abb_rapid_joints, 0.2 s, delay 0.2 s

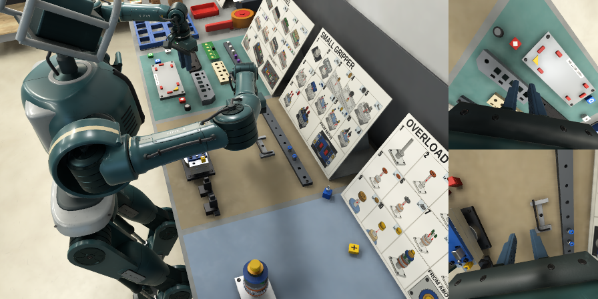R joints 96 6 -104 81 -81 78 -17, 460 33 96, -1 0 -100, 100 0 -1, 28. L joints 116 91 -119 113 -92 87 -127, 350 448 109, 0 0 -100, -52 86 0, 20. Torso joints 412. Base. Camera 200 -889 938, 14 71 -69, 96 -26 -7
T_ROB_R: MoveAbsJ [96.2,6.1,-104.2,81.2,-81.2,77.7,-16.6], vmax, fine, tool0;
T_ROB_R: g_MoveTo 28.0;
T_ROB_L: MoveAbsJ [116.3,91.3,-119.5,112.8,-91.8,87.2,-127.1], vmax, fine, tool0;
T_ROB_L: g_MoveTo 19.7;
Set_torso [411.5];
Set_base [0.0,0.0,0.0];

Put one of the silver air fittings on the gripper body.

T_ROB_R: MoveAbsJ [91.5,3.5,-104.3,58.8,-81.2,78.8,-36.1], vmax, fine, tool0;
Set_base [0.0,0.1,0.0];
